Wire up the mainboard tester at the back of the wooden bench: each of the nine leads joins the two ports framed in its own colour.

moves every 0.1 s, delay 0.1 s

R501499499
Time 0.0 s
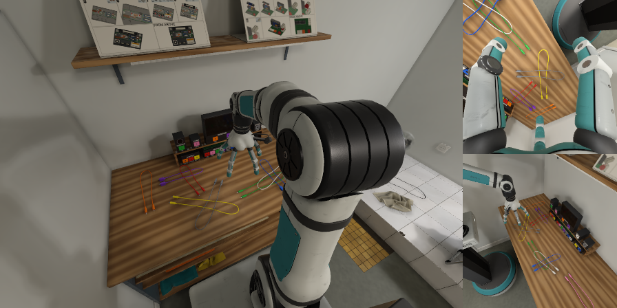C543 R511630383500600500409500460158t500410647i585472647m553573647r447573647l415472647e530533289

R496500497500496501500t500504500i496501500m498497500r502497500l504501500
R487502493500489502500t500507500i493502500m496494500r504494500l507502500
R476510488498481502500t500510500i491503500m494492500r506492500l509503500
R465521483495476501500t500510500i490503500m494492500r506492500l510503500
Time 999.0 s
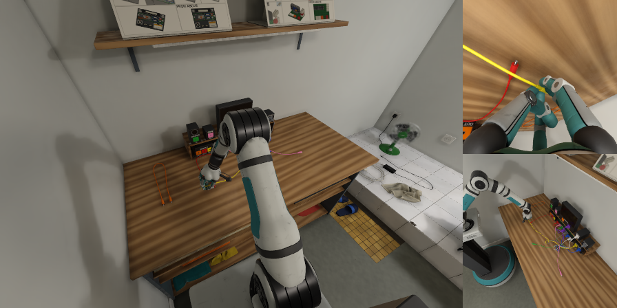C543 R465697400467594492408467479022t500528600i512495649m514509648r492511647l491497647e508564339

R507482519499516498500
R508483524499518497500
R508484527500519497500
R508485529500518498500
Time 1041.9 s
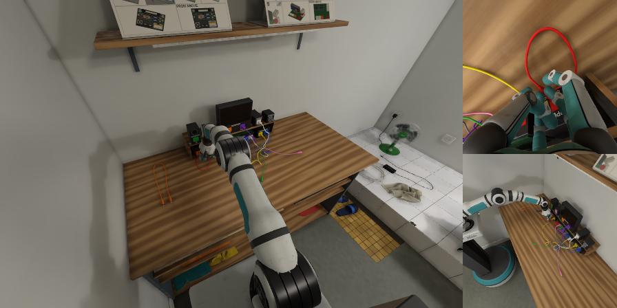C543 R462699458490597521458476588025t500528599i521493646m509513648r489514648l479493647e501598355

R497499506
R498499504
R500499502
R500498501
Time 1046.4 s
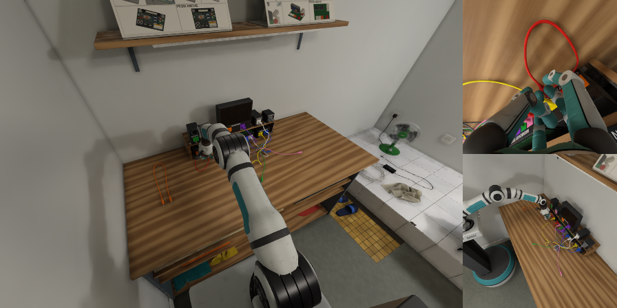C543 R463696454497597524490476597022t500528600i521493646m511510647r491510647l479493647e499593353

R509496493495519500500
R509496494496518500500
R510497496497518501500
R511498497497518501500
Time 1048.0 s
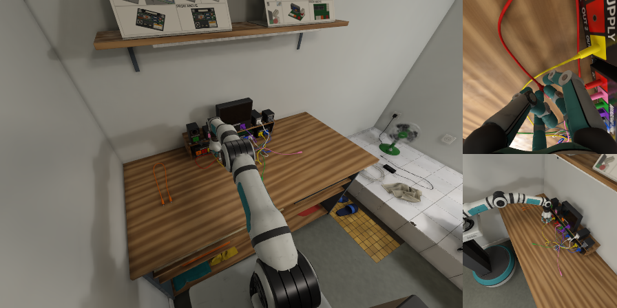C543 R480696454505600504584494554022t500528600i521493646m511510647r491510647l479493647e505603358

R504500501500507500500
hold
hold
hold
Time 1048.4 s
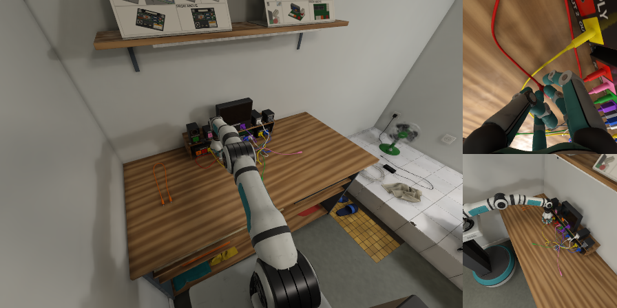C543 R482696455505600503590494544022t500528600i521493646m511510647r491510647l479493647e506606359

R500500502504496504500
R500501505507494508500
R500500508507493510500
R499501511505493511500
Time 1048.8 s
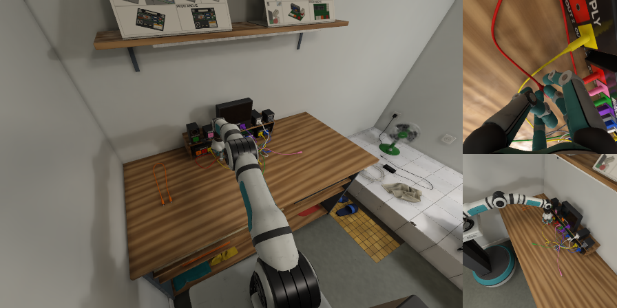C543 R482697457498600509587498549022t500528600i521493646m511510647r491510647l479493647e508601358

R498504513503493510500
R498506513502494509500
R498506510500495508500
R498506506499496506500
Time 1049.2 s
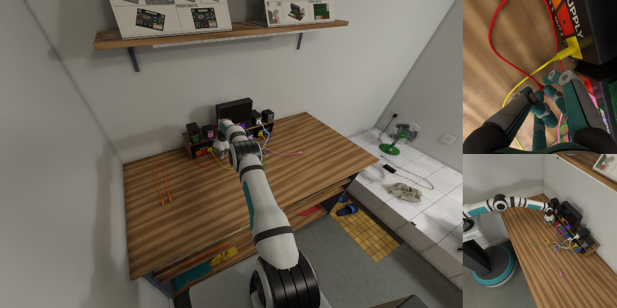C543 R480699462483598512582508557022t500528600i521493646m511510647r491511647l479493647e511605360

R499506502499497504500
R499504499499499502500
R500503497
R500502497500500501500
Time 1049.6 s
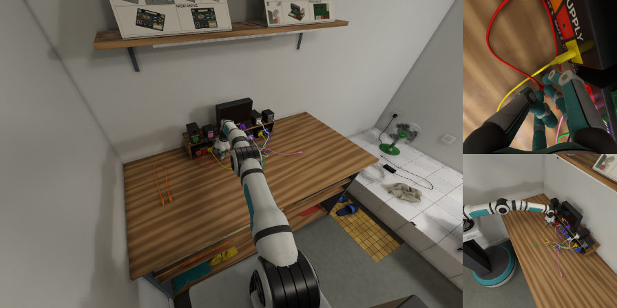C543 R482701463477597509579513560022t500528600i521493646m511510647r491511647l479493647e517612361

R501501498
hold
Rt500500499m496501499r502502499
R500499498m494502498r502504499
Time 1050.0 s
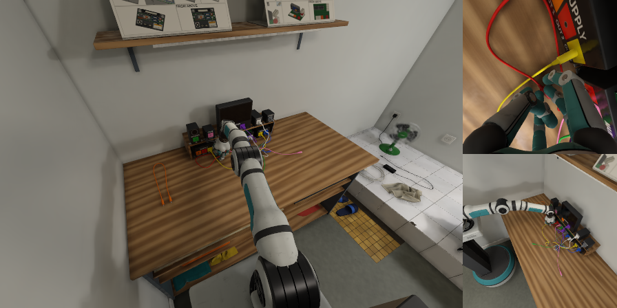C543 R482702462477597509579513560022t500528600i521493646m510511647r491510647l479493647e517612361

Rm493504498r503506499
Rt500500501r505504498
Rm493502498r508499497
Rm499499500r504496499
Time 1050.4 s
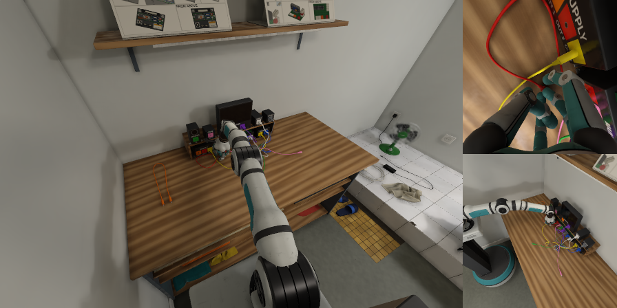C543 R482702462477597509579513560025t500528599i521493646m505514646r492516647l479493647e517612361

Rm502498500r501495499
Rt500500499m502498501r500496500
Rm502499501r499497500
hold
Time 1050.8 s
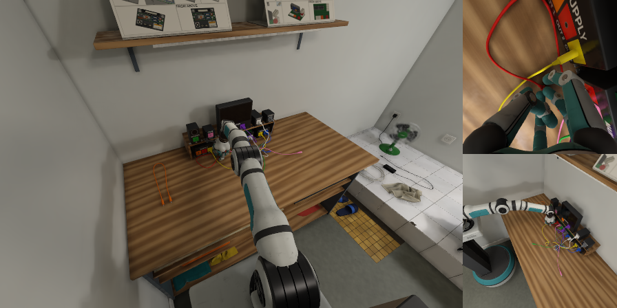C543 R482702462477597509579513560022t500528600i521493646m507512646r492513647l479493647e517612361

Rm502500501
hold
Rt500500501
hold
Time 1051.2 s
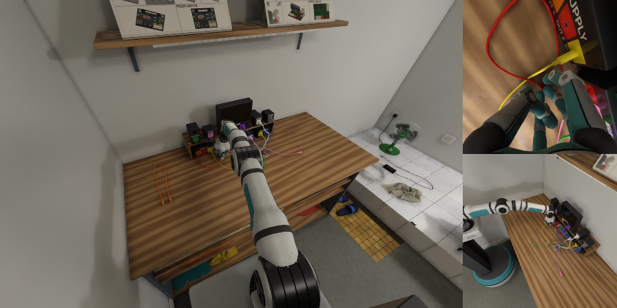C543 R482702462477597509579513560022t500528599i521493646m509511647r492512647l479493647e517612361

Rm500501500
Rm499501499
Rt500500499m503504500r497504500
hold
